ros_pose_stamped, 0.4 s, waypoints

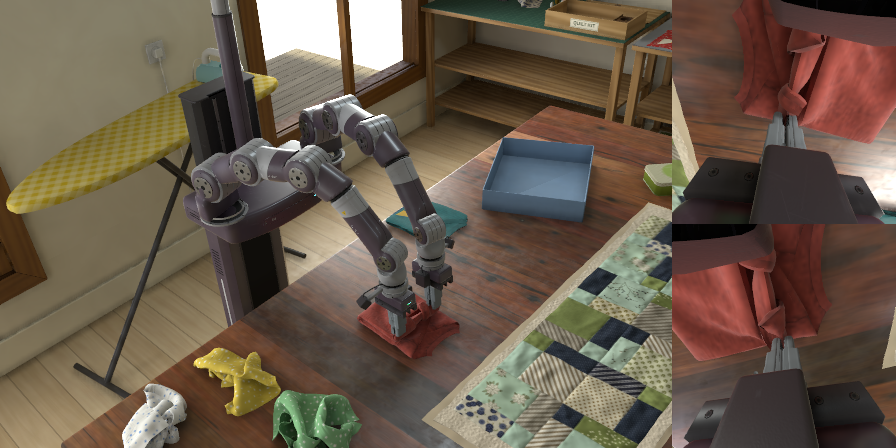R 569 -82 58, 6 0 -100, 100 -6 6, 4. L 575 54 57, 6 0 -100, -100 7 -6, 6. Base. Camera 1377 -995 1214, -61 56 -56, 72 69 -9
right_pose: {position: {x: 0.5693, y: -0.0818, z: 0.0584}, orientation: {x: 0.728, y: 0.684, z: 0.024, w: 0.020}}
right_gripper: {position: 0.0036}
left_pose: {position: {x: 0.5752, y: 0.0536, z: 0.0570}, orientation: {x: -0.683, y: 0.730, z: -0.022, w: 0.020}}
left_gripper: {position: 0.0064}
base: {forward: 0.0000, left: 0.0000, turn_left: 0.000}

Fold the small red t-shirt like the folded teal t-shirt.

right_pose: {position: {x: 0.5723, y: -0.0820, z: 0.0524}, orientation: {x: 0.728, y: 0.684, z: 0.028, w: 0.023}}
right_gripper: {position: 0.0061}
left_pose: {position: {x: 0.5782, y: 0.0533, z: 0.0510}, orientation: {x: -0.683, y: 0.729, z: -0.027, w: 0.024}}
left_gripper: {position: 0.0059}
base: {forward: -0.0001, left: 0.0002, turn_left: 0.000}
